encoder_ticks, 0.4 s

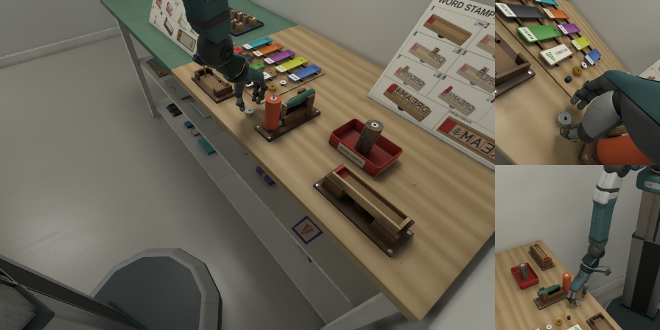R joints 17 86 86 -29 0, 576 -143 41, 0 1 -100, 95 -30 -1, 39, tips 15 20 124, 24 74 126, 6 74 125. Torso joints 980. Base. Camera 44 -433 502, 55 31 -78, 48 -88 -1
2243,3032,3030,1713,2052,39,15,20,124,24,74,126,6,74,125,980,0,0,2048

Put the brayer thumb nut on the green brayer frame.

2244,3057,3003,1714,2052,29,15,25,124,24,70,125,6,71,125,980,0,0,2048
